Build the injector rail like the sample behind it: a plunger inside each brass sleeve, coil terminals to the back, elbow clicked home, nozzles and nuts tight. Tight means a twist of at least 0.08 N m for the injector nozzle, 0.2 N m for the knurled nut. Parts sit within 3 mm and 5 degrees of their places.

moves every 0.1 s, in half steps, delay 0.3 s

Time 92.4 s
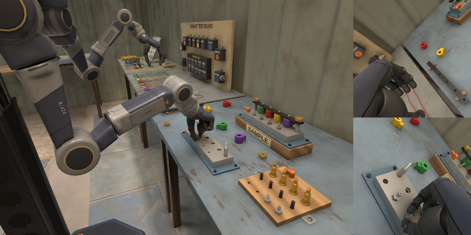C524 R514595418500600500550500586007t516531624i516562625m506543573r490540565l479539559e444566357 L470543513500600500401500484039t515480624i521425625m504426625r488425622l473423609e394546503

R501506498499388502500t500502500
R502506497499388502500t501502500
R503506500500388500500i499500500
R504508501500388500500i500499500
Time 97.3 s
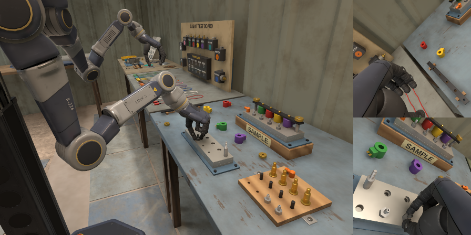C524 R515595418500600500600500496002t515533624i516556625m507545563r490543556l478542551e445566360 L470543514500600500401500484039t515480624i521425625m504426625r488425622l473423609e394546503

hold
R503506500499498502500t506515495i502488496
R503506500499496502500t501504499i500497499
R503504500499494502500t500499500i500501500
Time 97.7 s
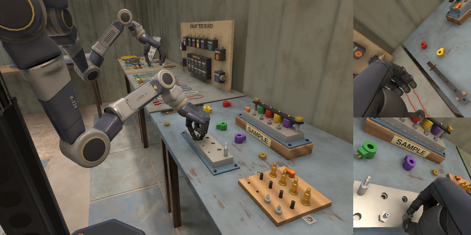C524 R515595418500600501599500489002t514533624i516556625m507545563r490543556l478542551e445566361 L470543514500600500401500484039t515480624i521425625m504426625r488425622l473423609e394546503

R503506500500492500500t500498500i499502500
R503506502500490500500t501497500i500503500
R503504502500490500500t501495500i499506500m500500501r500500501l500500501
Ri499508500m500498504r500499504l501498503
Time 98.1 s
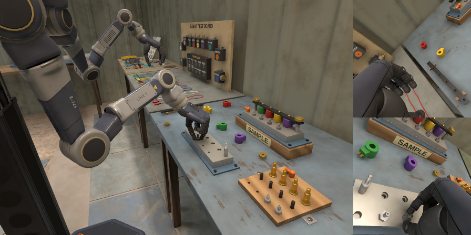C524 R515595418500600500600500493005t513531624i516558625m507545563r490543556l478542551e445566360 L470543513500600500401500484039t515480624i521425625m504426625r488425622l473423609e394546503

Rt501498500i499508500m500497506r500497505l500499503
Ri499507500m500500505r500498506l501498505
Rm500500503r500499503
Ri500500501m500500502r500500502l500500503
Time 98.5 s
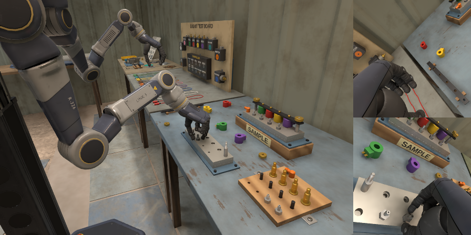C524 R515595418500600500600500497012t514527624i515565625m507544566r490541559l478540554e444566360 L470543513500600500401500484039t515480624i521425625m504426625r488425622l473423609e394546503

Ri500498500m500500502r500500502l500500502
Ri500497500m500500502
R502506501i500497500m500500502r500500502
Rm499500502r500500502l501500501
Rm499500502r500500502
Rm500500502
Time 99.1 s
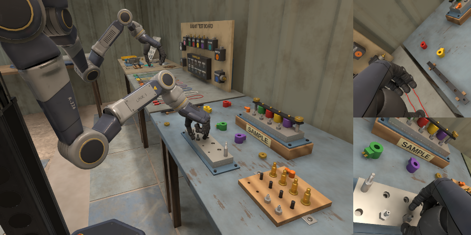C524 R515595418501600500600499497013t515527624i515567626m507543571r490540564l478539558e444566360 L470543514500600500401500484039t515480624i521425625m504426625r488425622l473423609e394546503

Rm500500502
R503506500500498503500t500501500i501496499
R503506500500494503500t500506499i501491498m500500499r500500499l500500499
R503506500500492500500t501511497i502486496m500500497r500500497l500500497
Rt501514496i502485495
Rt500497501i499506501m500500502r500500501l500500501
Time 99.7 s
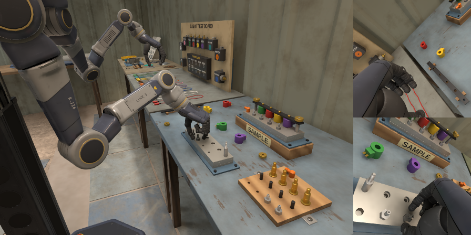C524 R515595418500600500600500499010t515529624i515564625m506543574r490540566l479539559e444566360 L470543514500600500401500484039t515480624i521425625m504426625r488425622l473423609e394546503

Rt500495502i499509502m500500502l500500502
Rt500494502i499510502m500500502l500499502
Rt500505499i500496499l500500501
Rt501516495i502484495m500500497r500500497l501500498
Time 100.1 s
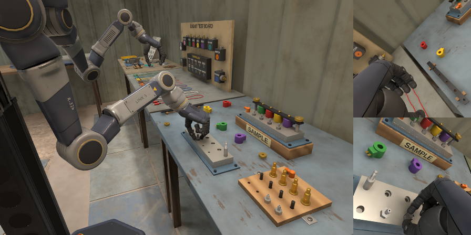C524 R515595418500600500600500501007t515531624i516562624m506543573r490540565l479539558e444566359 L470543514500600500401500484039t515480624i521425625m504426625r488425622l473423609e394546503

Rt502523492i504476492
Ri503483493m500500497
Ri503484494m500500497r500500497l501500498
Rm500500497l501500498
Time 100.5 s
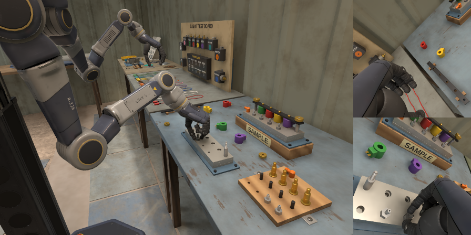C524 R515595418500600500600500501002t515534623i516558623m507543571r490540563l479539557e444566359 L470543514500600500401500484039t515480624i521425625m504426625r488425622l473423609e394546503

R504504501500516500500m500500497r500500497l500500498
R504504501500542500500m500500497r500500497l500500498
R503504500500562500500
R502504497499568502500m500500497r500501497l500501498
R502504497499568502500
